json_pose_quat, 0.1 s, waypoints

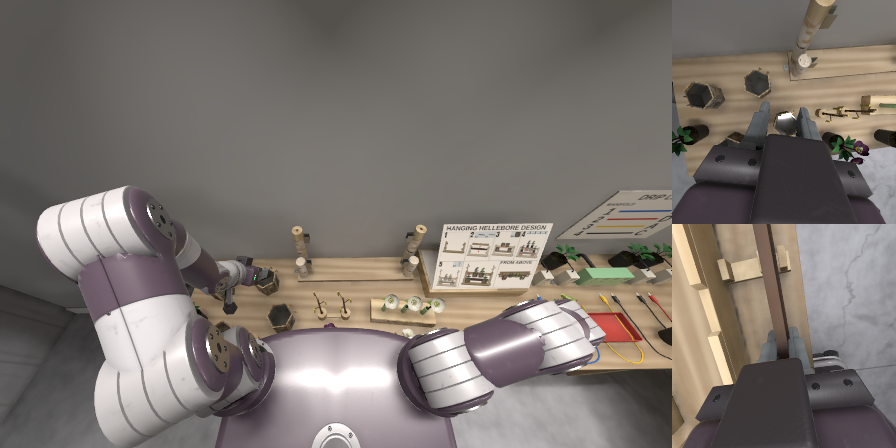R 143 -561 836, 0 -33 -94, -100 -2 0, 16. L 340 251 1153, 48 -13 -87, -25 -97 0, 40. Base. Head 0 52. Camera 15 -2 1809, 62 0 -78, 0 -100 0
{"right": {"position": [0.143, -0.561, 0.836], "rotation": [0.120, 0.702, -0.691, 0.121], "gripper": 0.016}, "left": {"position": [0.340, 0.251, 1.153], "rotation": [0.034, 0.958, -0.124, 0.257], "gripper": 0.040}, "base": [0.000, 0.000, 0.000], "head": [0.002, 0.902]}

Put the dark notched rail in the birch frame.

{"right": {"position": [0.143, -0.561, 0.856], "rotation": [0.119, 0.704, -0.689, 0.123], "gripper": 0.000}, "left": {"position": [0.341, 0.250, 1.153], "rotation": [0.032, 0.958, -0.118, 0.259]}, "head": [0.005, 0.900]}
